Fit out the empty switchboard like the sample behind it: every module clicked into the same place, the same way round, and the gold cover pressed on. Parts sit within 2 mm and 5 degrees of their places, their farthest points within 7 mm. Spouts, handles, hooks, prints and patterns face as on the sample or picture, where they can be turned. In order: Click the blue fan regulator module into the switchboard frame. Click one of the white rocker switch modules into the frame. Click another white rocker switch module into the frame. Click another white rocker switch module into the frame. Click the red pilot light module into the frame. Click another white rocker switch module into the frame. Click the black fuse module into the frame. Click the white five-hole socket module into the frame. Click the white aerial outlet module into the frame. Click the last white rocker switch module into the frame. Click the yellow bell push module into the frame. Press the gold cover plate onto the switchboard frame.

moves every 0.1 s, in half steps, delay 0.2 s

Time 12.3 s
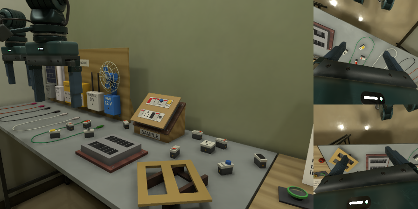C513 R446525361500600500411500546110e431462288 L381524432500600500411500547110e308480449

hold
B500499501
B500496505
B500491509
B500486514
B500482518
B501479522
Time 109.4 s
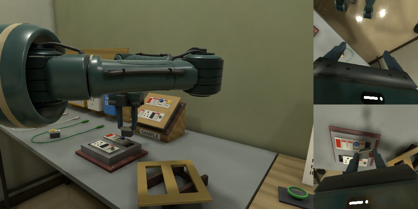C513 R477560417500600500595500470041e525508360 L355524402500600500400500499110e281484391

R441502505500436500500
R441502505501434502500
R441504505501436502500e479496549
R443506504500438500500e476496551
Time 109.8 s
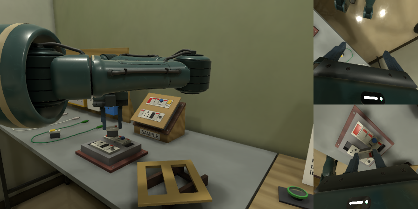C513 R462560418500600500597500525041e521509371 L355524402500600500400500499110e281484391

R447506506500442500500e475500550
R453508504500448500500e477502541
R468510502501462502500
R479512501501476502500
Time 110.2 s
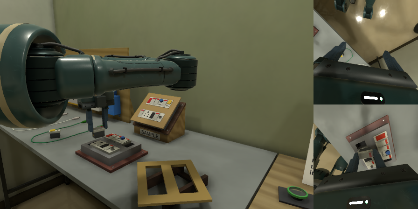C513 R450561419500600500575500566041e516509382 L355524402500600500400500499110e281484391

R491508501500488500500
hold
R500500500
hold
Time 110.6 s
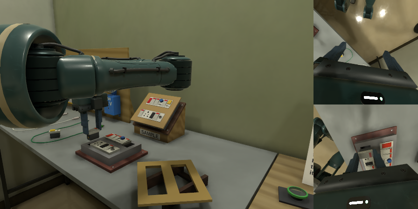C513 R446563420500600500563500577041e513509386 L355524402500600500400500499110e281484391

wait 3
R500514500
R502526499
R502524499
R500516500
R500516500
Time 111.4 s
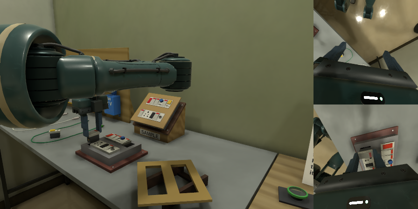C513 R446566420500600500564500577041e513511386 L355524402500600500400500499110e281484391

R500514500
R500508500
hold
hold
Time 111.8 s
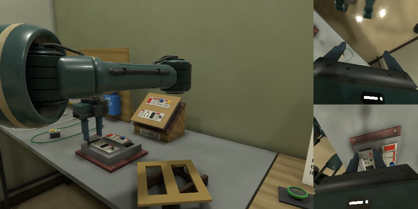C513 R446569420500600500564500577041e513512386 L355524402500600500400500499110e281484391

R500516500
R500526500
R499532498
R501532497
